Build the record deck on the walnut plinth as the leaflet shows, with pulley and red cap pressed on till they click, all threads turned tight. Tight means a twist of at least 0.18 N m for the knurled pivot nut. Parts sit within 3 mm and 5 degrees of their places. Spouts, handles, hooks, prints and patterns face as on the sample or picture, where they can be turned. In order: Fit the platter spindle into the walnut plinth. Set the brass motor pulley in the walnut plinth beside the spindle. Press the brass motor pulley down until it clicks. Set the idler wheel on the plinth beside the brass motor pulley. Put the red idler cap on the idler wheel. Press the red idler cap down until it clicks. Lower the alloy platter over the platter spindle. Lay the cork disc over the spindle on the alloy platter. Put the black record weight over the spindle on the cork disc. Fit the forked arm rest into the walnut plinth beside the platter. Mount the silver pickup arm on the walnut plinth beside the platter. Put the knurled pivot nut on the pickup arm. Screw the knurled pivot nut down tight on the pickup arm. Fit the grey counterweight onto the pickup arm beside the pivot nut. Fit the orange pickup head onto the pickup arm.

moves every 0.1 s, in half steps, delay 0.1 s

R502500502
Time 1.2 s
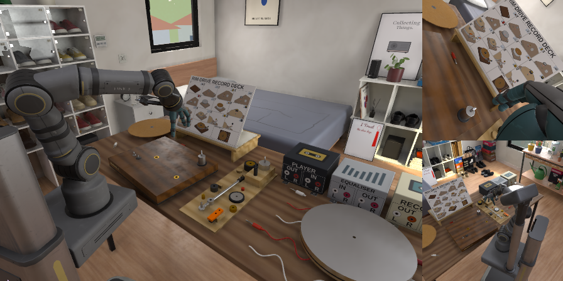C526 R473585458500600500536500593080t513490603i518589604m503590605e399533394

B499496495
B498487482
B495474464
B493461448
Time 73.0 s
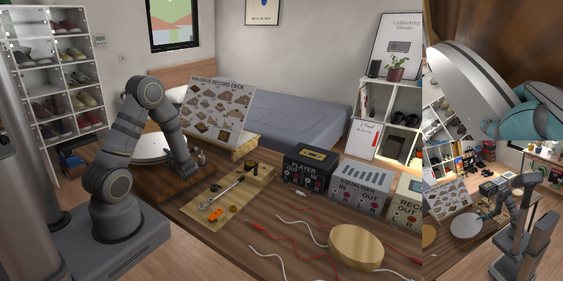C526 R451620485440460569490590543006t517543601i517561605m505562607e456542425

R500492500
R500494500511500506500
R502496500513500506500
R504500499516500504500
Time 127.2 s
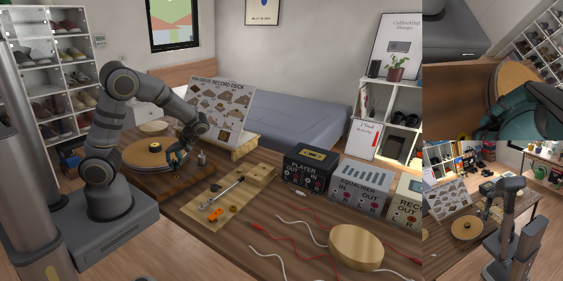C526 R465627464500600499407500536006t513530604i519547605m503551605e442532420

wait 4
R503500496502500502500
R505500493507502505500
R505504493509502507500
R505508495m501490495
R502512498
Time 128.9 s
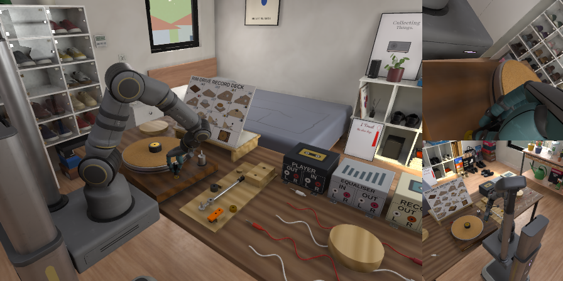C526 R465631463497600504407495537005t513530604i519546605m503550604e446534420

hold
hold
R500510500500496500500
R500516500500492500500
R502520502500492500500
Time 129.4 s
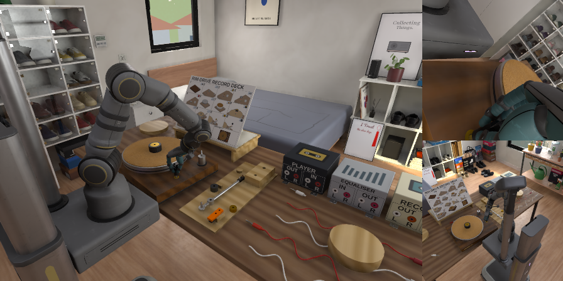C526 R465631463497600504407495536005t513530604i519546605m503550604e446534420

R502522502
R502520502
R500520500
hold
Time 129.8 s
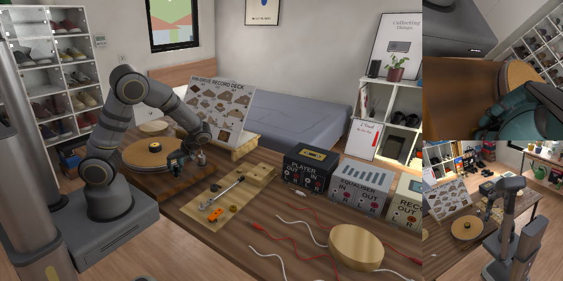C526 R465634463496600504406495533005t513530604i519546605m503550604e448535420

hold
R502512500
hold
hold
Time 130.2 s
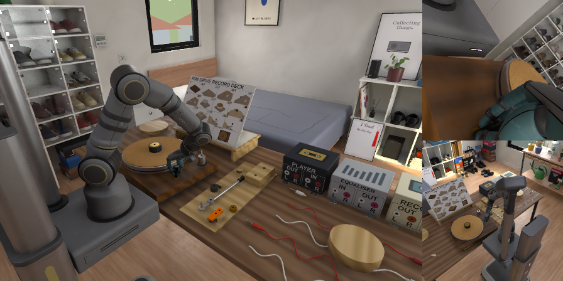C526 R465634463496600504406495533005t514530604i519545604m503550604e449535420

hold
R502504500500498500500t499509497i499496498m501495498
R502498500t499500500i500501500m500500501
Rt499499500i500502500m500501500
R502498502t499498500i500502500m500501500
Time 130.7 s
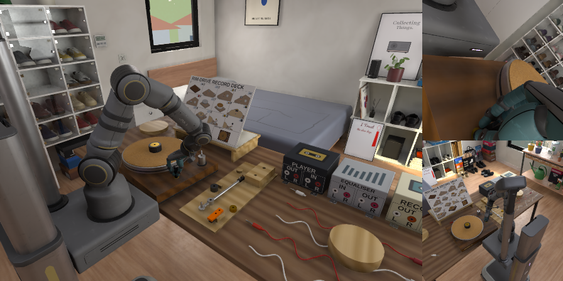C526 R465634463496600504406495532005t515530604i519546604m503551604e449535420

R502490502t499498500i500502500m500502499
R502478502t499497500i500502500m500502500
R502458500500502500500t499490500i500512500m500509500
R502440500t499486500i499519500m501513501
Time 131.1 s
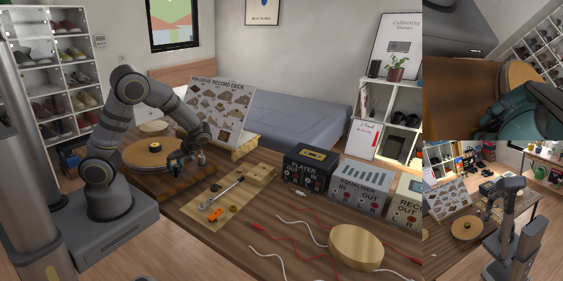C526 R465633463496600504405495532011t514527604i519549605m502553604e448535420

R504430501500504500500t499489500i499516500m501510501
R508428501500508500500i499507500
R524442503500524502500m500501500
R540462506498544502500
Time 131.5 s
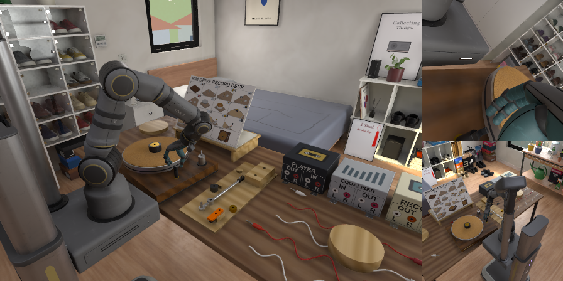C526 R466623463497600504406496534037t513515604i518566605m503565605e441532419

R558484506498564500500t500499500i500499501
R570498508498576500500
R576506509500584498500
R576510509500586500500
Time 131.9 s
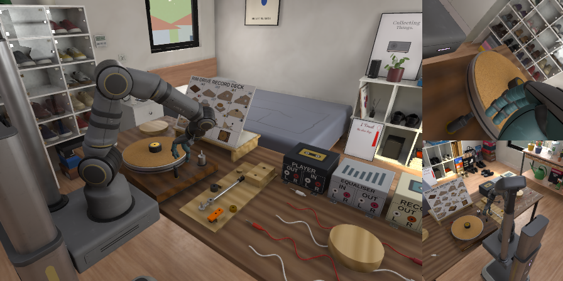C526 R474618465498600504421496561038t513514604i518565605m503565605e439531418

R572514506500588500500
R568516504498588500500
R564520501498588500500
R561522499498586500500
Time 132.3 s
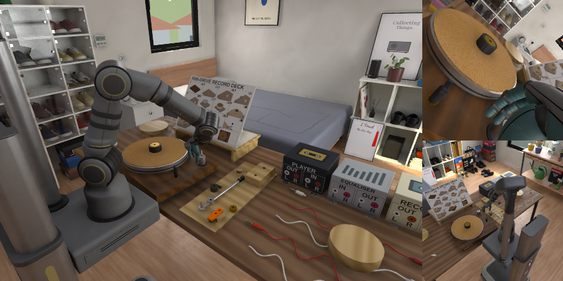C526 R486620466499600504460496591038t513514604i518564606m503565605e439531417

R557524496498586500500
R551526493498586498500
R546526490498588500500
R540526486500588500500
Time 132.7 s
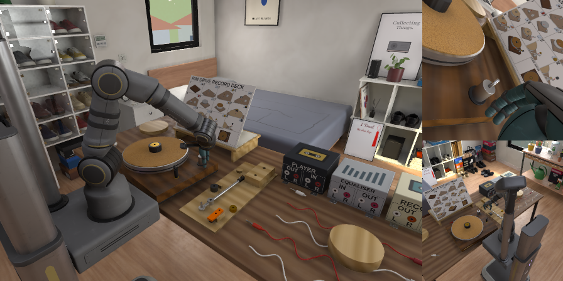C526 R495624465501600502508497600038t513514604i518564606m503565605e437531416

R535526483500588500500
R529526480498586500500
R523524477498586500500
R520524473498586500500
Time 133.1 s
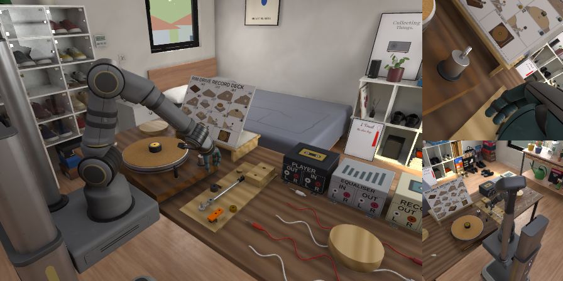C526 R502628463502600501556498583038t513514604i518564606m503565605e435530417

R515524468500588500500
R509526463500588500500
R503526462500588500500
R500526460498586500500
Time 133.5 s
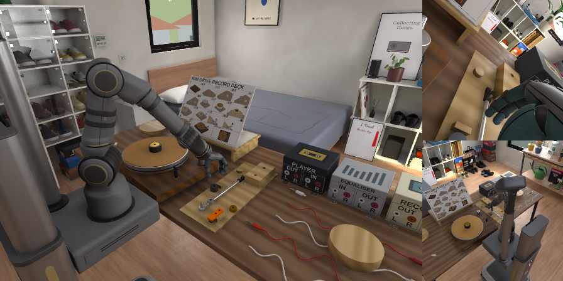C526 R504633458501600500589499546038t513514604i518564606m503565605e433530418

R496526457498586502500e520506505
R491526452500586502500e526506504
R487526450500588502500
R485524449500588500500
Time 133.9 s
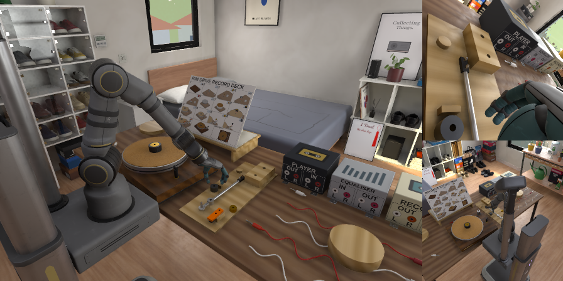C526 R504637451501600500600499497038t513514604i518564606m503565605e436531419

R485524449500584500500
R485522451500578500500
R486520460500564502500
R488514470500546502500
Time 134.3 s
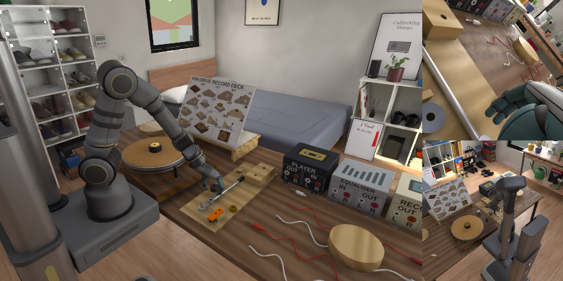C526 R501641442500600500587500451038t513514604i518564606m503565605e441532421

R494508485500526500500
R499502494498512500500
hold
hold
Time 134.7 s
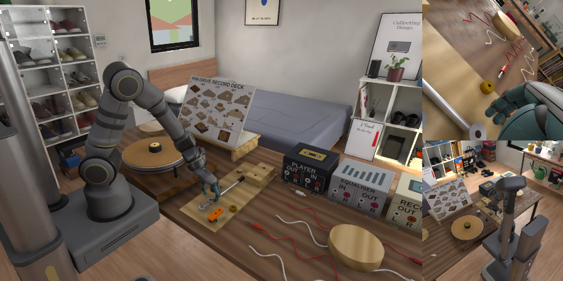C526 R499643438500600500575500433038t513514604i518564606m503565605e444533421

hold
R502514500t500502500i500498499m500498500
R502526500t500505500i499495499m500499500
R502534500t500502500i500499500m500498500
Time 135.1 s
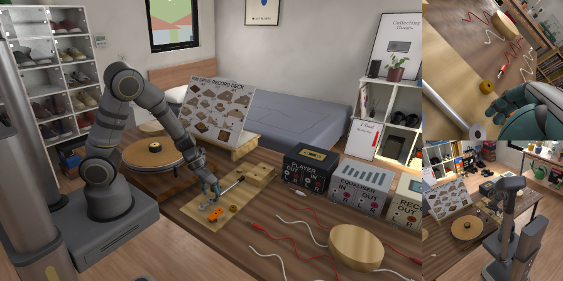C526 R500643438500600499574500433037t513514604i518564605m503565605e445534421

R502530500502500500500t500506500i500496500
R502520500t500499500i500501500
Ri500501500
hold
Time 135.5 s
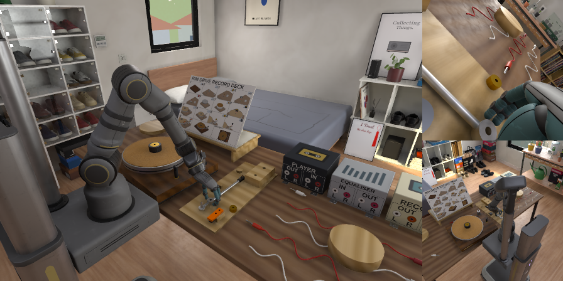C526 R500648438500600500574500433030t513519604i518560605m503563605e449536422

hold
R500500500
hold
Rt500505500i500495500m500495500
hold
Ri500495500
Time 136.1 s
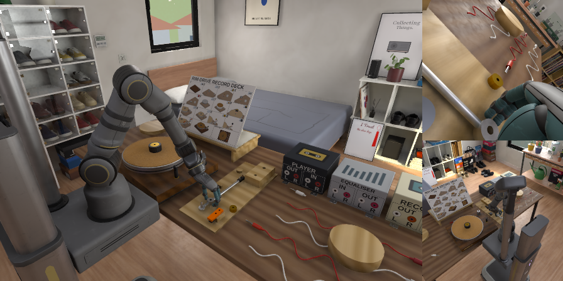C526 R500649438500600500574500433029t513518604i518560605m503560605e449536422

Rt500504500i500495500m500495500
Rt500504500i500495500
Ri500495500m500495500
Rt500501500i500499500m501500500
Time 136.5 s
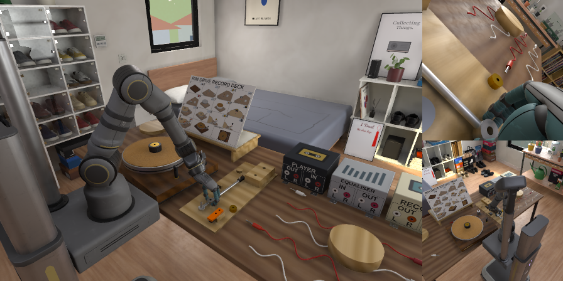C526 R500649438500600500574500433021t513522605i518555606m503556605e449536422

Rt500510497i500494498m500498499
Rt501519494i499489496m500495498
Rt502524491i499485494m500492497
R500496500
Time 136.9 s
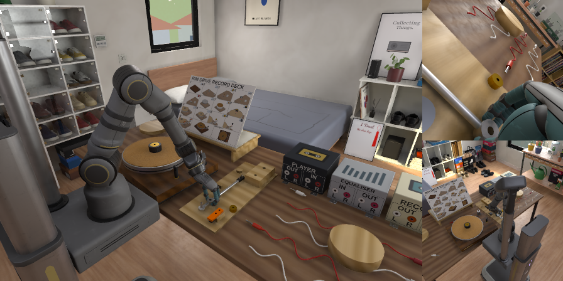C526 R500649438500600500574500433018t513524604i518554605m503555605e449536422

R500488500502500498500t503523492i499485495m501491497
R500474500505500495500t502515496i499490497m501493498
R502458500509498491500
R510448503514492488500
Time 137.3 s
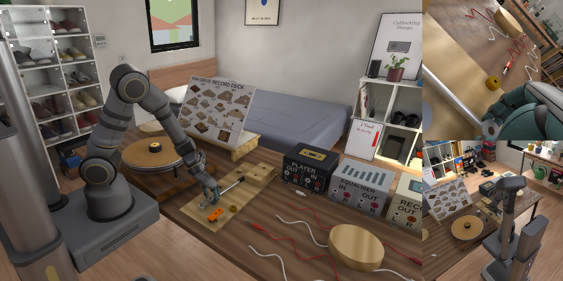C526 R500646438501600502574500433017t513524604i518553605m503555605e448535422

R525444510518482486500
R542452518520468485500t501517494i500489496
R557462528522452487500t501520493i500488496m500492497
R561472537522440489500t502522492i499486495
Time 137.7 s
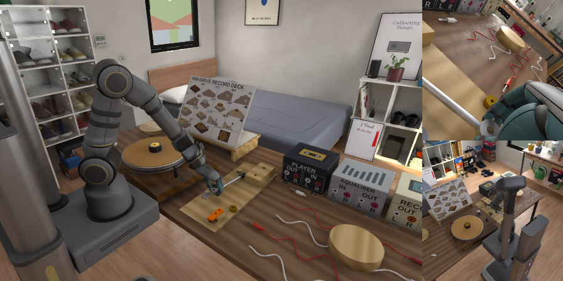C526 R504638441508599512582500442017t513524604i518553605m503555605e438531420

R559476543519430493500t502523492m501491497
R550476546517426496500m501491496
R540472546514424500500
R531468549510424501500
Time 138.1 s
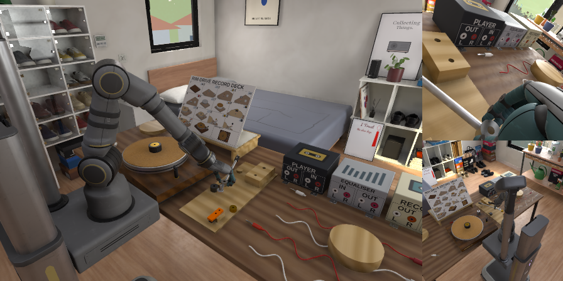C526 R513634448505597526598501478016t514524604i518552605m503555605e437531417

R523462552508422501500
R518456555508422499500
R514450559508422499500
R508448560508422497500
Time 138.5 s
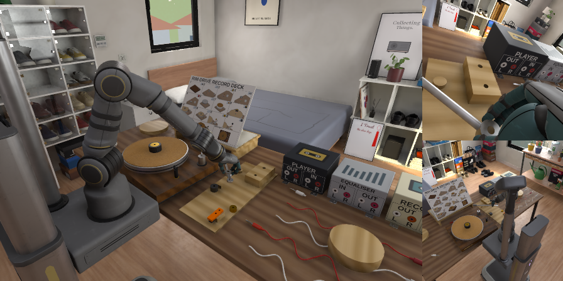C526 R517628457491595529598502522016t514525604i518552605m503555605e440531414

R499448561507422497500e528512486
R490452559507424497500
R482456556507424497500t500522491
R474464553505424497500
